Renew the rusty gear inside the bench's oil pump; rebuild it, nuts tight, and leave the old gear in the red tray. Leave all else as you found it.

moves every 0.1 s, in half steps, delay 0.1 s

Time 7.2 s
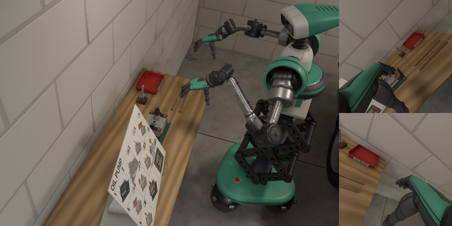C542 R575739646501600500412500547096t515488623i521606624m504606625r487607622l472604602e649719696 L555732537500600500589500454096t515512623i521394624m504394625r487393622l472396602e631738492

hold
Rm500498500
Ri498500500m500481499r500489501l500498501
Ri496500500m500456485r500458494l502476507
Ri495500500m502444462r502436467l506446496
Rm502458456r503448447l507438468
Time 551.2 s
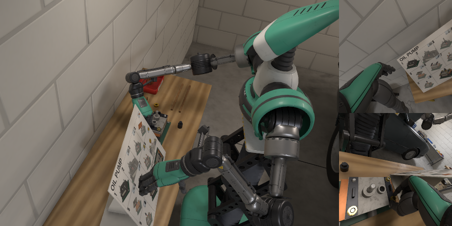C542 R501763520500600501559500419004t516534624i516561625m506543570r490541563l479540557e559706568 L518698389500600500600500492096t515512623i521394624m504394625r487393622l472396602e600708379

R501498502500504500500t501510497i501492497m500500498r500500497l500500498
R500500500502540499500t501511497m500500497l500501498
R500502500502584499500t502508498i501495499m500500497r500500497l501501498
R501500502500614500500t502508498i501495499m500500497r500501497l501501498
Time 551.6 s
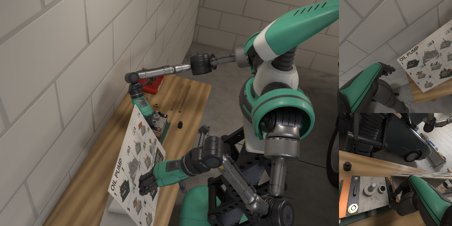C542 R501763521501600501554500416001t515535624i516559624m506544568r490541560l478540554e559707569 L518698389500600500600500492096t515512623i521394624m504394625r487393622l472396602e600708379

R503500501498622501500t502510497i501493498m500500497l500501498
R503502501498622501500t502512496i501490496m500501498
R502500499501620502500t503514495i502487495m500501498r499501499l500500499
R501500497501620502500t503516494i503485494l500500499
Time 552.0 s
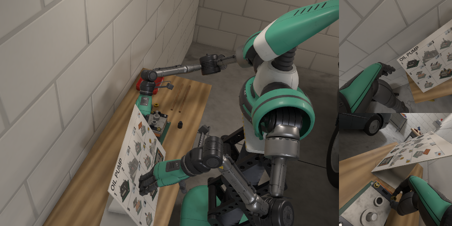C542 R501763521501600501476502403001t515536624i516560625m506544564r490542557l478542552e575717586 L518698389500600500600500492096t515512623i521394624m504394625r487393622l472396602e600708379

R499500498499618503500t503516494i503483494
R499500498498618501500i502484494r500501499
R499500498500622500500i502485494
R499500498501596502500t501508498i501493498
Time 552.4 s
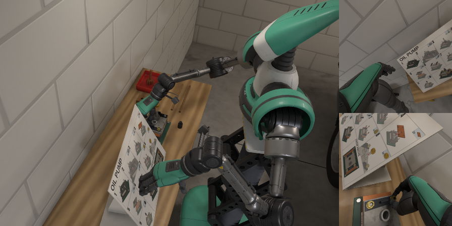C542 R501763520501600501413501451001t516536623i516559624m507545563r490543556l478542551e584724588 L518698389500600500600500492096t515512623i521394624m504394625r487393622l472396602e600708379

R499500498502550503500t499500500i501500500r500499500
Rt500499500i501501500
R498500501500502500500i500502500
R498500501500502500500
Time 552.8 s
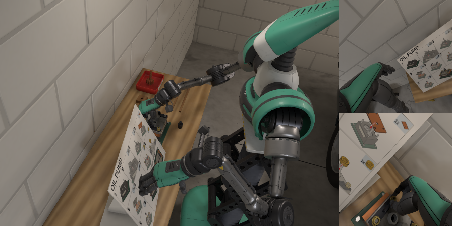C542 R501762520500600501400500493003t515534624i517560625m507545563r490542556l478542551e585729581 L518698389500600500600500492096t515512623i521394624m504394625r487393622l472396602e600708379

hold
Ri500499500
hold
hold
